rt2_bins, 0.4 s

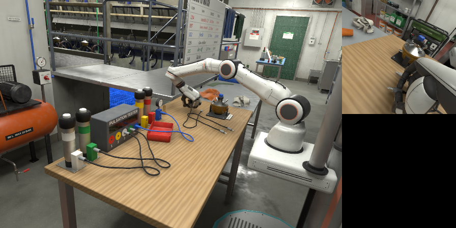R 663 -324 18, 8 -24 -97, -96 -27 -1, 0, tips 24 52 153, 28 80 156, 9 62 96, -14 58 85, -30 57 77. Base. Camera 130 1108 531, 40 -85 -35, -89 -45 8

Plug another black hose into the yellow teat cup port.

0 127 128 171 128 128 128 255 129 128 129 128 128 128 128 129 125 127 129 125 128 129 125 128 128 128
